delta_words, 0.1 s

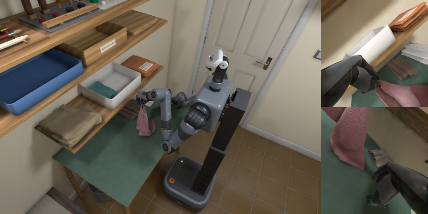R 128 1289 1227, -6 100 2, -99 -6 16, 46, tips 17 15 124, 26 78 124, 6 78 125, -15 78 121. L -62 993 1025, -14 98 12, 78 18 -60, 0, tips 16 -35 124, 24 -52 125, 6 -50 125, -13 -48 121. Base. Camera 1365, 5 71 70, 100 -7 0

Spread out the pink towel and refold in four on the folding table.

R right 0t500500500m500500500r500500500 L right 0t505465482i498524489m500511494r500500500
